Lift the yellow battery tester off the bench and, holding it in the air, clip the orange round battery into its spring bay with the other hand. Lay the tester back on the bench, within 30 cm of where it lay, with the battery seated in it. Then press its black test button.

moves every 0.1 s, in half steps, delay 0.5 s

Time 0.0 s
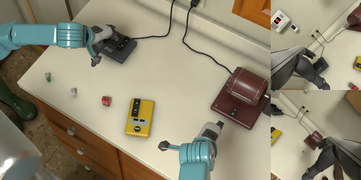C562 R537763345500600500555500584096t515488623i521606624m504606625e508698256 L465768429500600500445500416096t515512623i521394624m504394625e383745422

hold
Rm500498500
Ri498500500m500481499
Ri496500500m500456485
Ri495500500m501444462
Ri496500500m502456456
Rm502480467
Rm501495485
Rm501498493
Ri499497501m500500495
R501506504499498499500t500506501i500489501m500500496 L503504494501504501500
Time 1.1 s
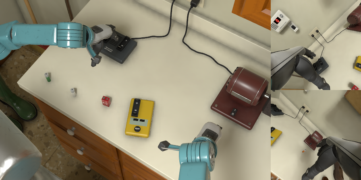C562 R537763345500600500555500584074t515488623i517605624m505549593e508698256 L465768429500600500445500416096t515512623i521394624m504394625e383745422

R501514510497498494500t500511501i500484501e505498514 L509512486506512503500
R504524518496496487500t500512501i500487500e511498526 L517524475510520504500
R503534525492492483500t500513500i500489500e518500536 L524532465513528504500
R502540531492490480500t500513500i500488500e526504544 L529536461514532506500
R505546534492490477500t500513500i500487500e533514548 L530538459514534506500
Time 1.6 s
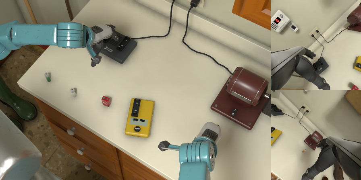C562 R537764346500600500554500584069t515489623i515602625m506544575e508698256 L465769428500600500444500417096t515512623i521394624m504394625e383745422

R505548537490490476500t500513500i500488500e532516556 L530538457515536507500
R505550537490488476500t500511500i500495500e533522557 L529540455515536507500
R505548537490488476500t500510500i500496500e530522560 L529538458515536507500
R505548537490488476500t500502500i500495500e532528558 L527538456514534506500
R505550537490488476500t501511498i502483497m500500497e535540558 L527540456514534506500
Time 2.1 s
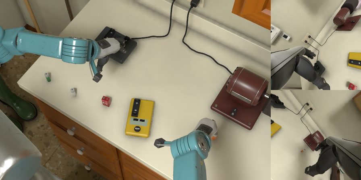C562 R538773352516598493548498587038t515509624i515580625m506544574e514698266 L471776420497599512426506433096t515512623i521394624m504394625e387748421

R505550537492490477500t500502500i500498500m500500501e532542558 L527542456515536507500
R507550535492490477500t500509499i500493499m500500499e525540560 L529544458515536507500
R505550537490488476500t499498501i498508502m500500502e523544558 L527546456514534506500
R504550535490488476500i499505501e522552557 L527548456514534506500
R504550535490488476500e521556553 L527550459515536507500
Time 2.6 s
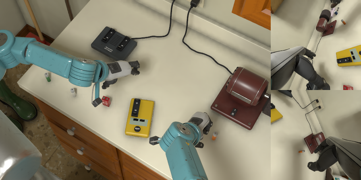C562 R541785362538592487538497592021t515520624i516569625m506544574e522705282 L478787409496596527408508461096t515512623i521394624m504394625e392752419

R507548533492490477500t500498500e512552555 L526554458515536507500
R505542528492490480500 L526556461514534506500
R503534523495492483500 L522548468511528503500
R503524517497494489500e500522528 L514536475508520503500
R501514510497496494500e503516511 L509522486506512503500
